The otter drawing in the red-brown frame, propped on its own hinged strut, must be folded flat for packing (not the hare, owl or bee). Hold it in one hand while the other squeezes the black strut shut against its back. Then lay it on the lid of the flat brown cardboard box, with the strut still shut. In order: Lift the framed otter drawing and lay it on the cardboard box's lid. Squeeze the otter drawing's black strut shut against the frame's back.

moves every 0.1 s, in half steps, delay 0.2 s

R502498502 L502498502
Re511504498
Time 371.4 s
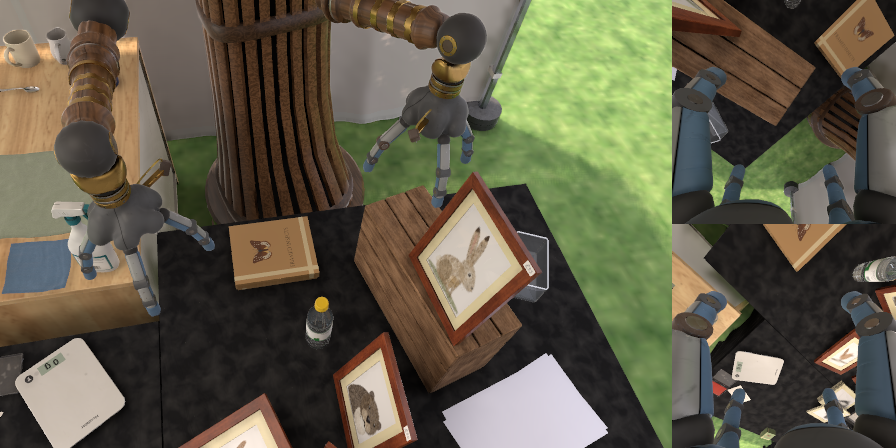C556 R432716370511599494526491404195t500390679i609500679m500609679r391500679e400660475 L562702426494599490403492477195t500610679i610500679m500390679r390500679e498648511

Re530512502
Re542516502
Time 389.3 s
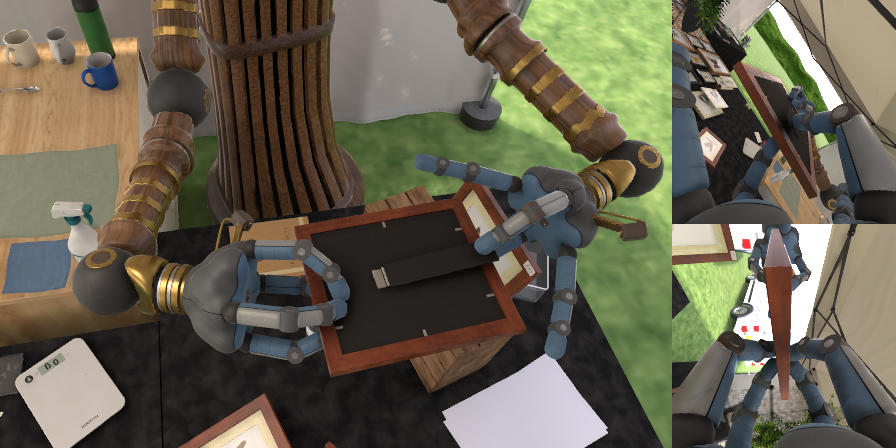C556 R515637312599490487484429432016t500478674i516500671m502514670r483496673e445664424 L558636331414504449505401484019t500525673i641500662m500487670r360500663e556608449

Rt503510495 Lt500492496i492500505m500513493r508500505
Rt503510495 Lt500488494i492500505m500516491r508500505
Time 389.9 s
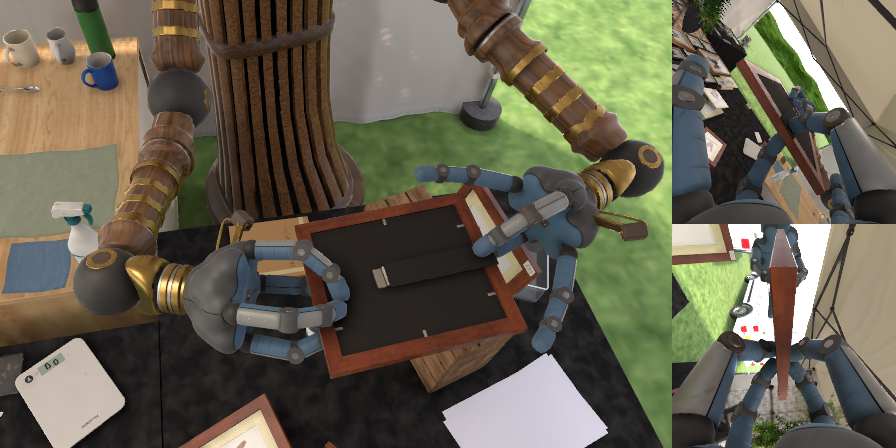C556 R515637311599489487483429432016t500479674i515500670m502514670r482496673e445664424 L558636331414504449505401484010t500522675i626500672m500492670r374500672e556608449

Rt503510495 Lt500482490i496500502m499519488r503500501
Rt503510495r509516495 Lt500494497i502500499m500507496r498500499
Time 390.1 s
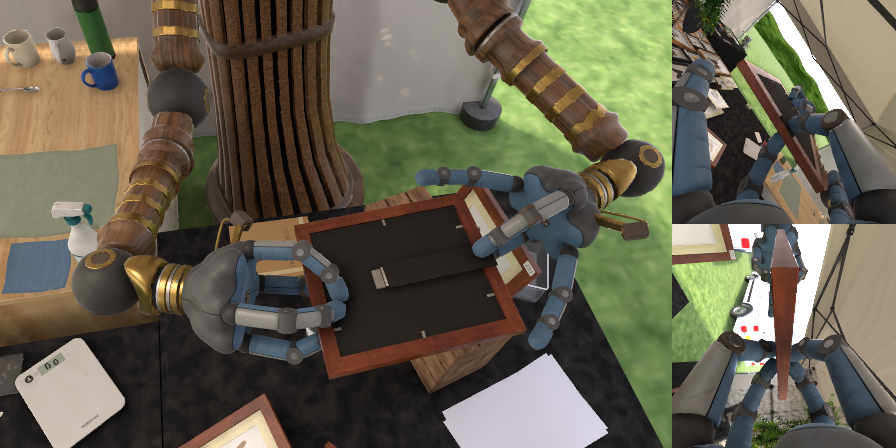C556 R514637311599489486483429432016t500479674i515501670m502514670r482496673e445664424 L558636331414504449505401484010t500522677i621500675m500492672r380500675e556608449

Rt503510495 L499496506t500501500i505500498m500500499r496500498
Rt503510495 L501494508t500502500m500499499
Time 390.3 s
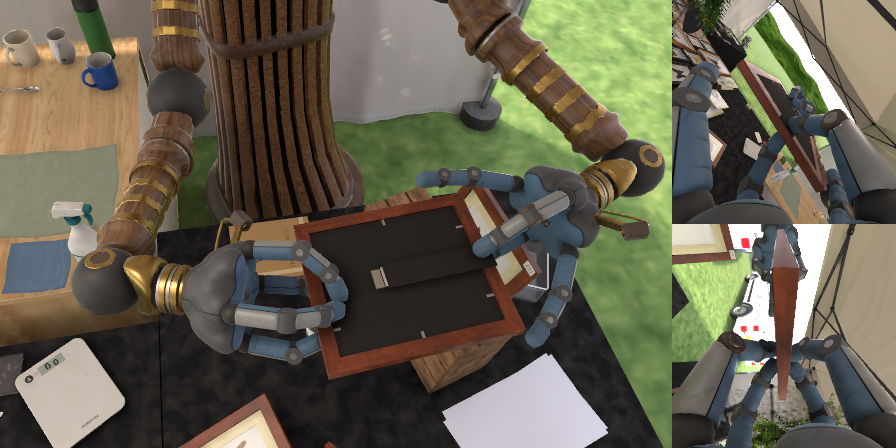C556 R514637311599490486483429432016t500479674i515501670m502514670r482496673e445664424 L558636331414504449505401484010t500522677i618500676m500492673r382500676e557608449

Rt503510495 L506492511502500500500t500503500m500499499r498500499
Rt503510495 L524488523504500499500t500503500m500499499
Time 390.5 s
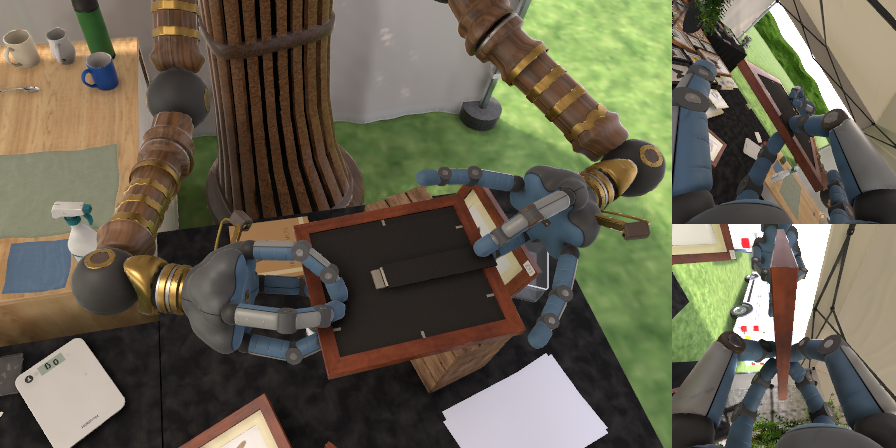C556 R514637311599490486483429432016t500479674i515501670m502514670r482496673e445664424 L559636331414504449505401484013t500523677i622500674m501490673r379500675e557608449

R501496506t503510495 L543482532505500497500t500505500i508500495m500490502r492500495
R498498512t503510495r509517495 L556476541507498495500t500509501i514500491m499479504r484500490
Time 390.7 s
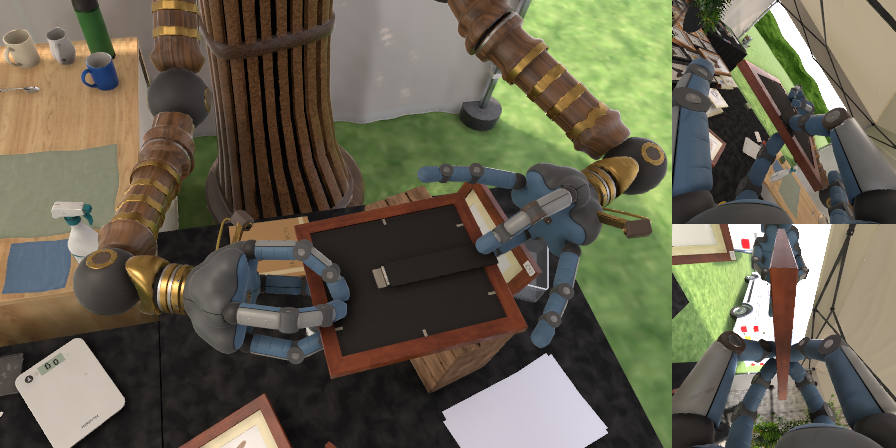C556 R515637312599489487483429432016t500479674i515501670m502514670r482496673e445664425 L560636332414504449505402483017t500525677i623500674m501489673r378500674e556608449

R496502524498502498500t503510495 L559474543507498495500t500514501i515500490m499469504r484500489e523480498
R489510547496506499500t503509495 L544480535505500497500t500510501i513500490m499480503r486500490
